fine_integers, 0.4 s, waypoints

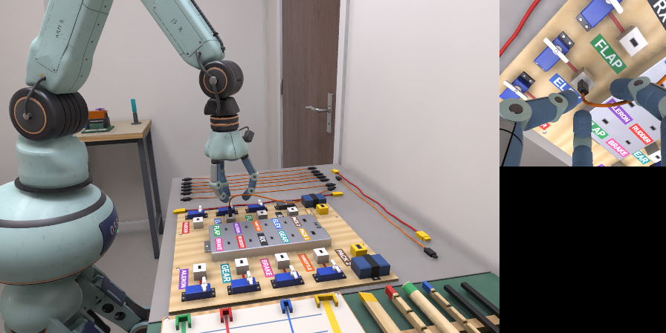R 361 -147 78, 0 0 -100, 30 -95 0, 26, tips 0 -14 146, 31 18 146, -12 6 146. Base. Camera 302 -831 367, 15 94 -31, 98 -17 -4
36071,-14658,7775,-31041,-4737,-6,2619,0,-1366,14612,3143,1830,14643,-1160,640,14615,0,0,0

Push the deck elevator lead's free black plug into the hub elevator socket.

36362,-14592,10671,-31020,-4873,-5,2694,0,-1375,14612,3227,1886,14636,-1178,637,14613,12,1,0
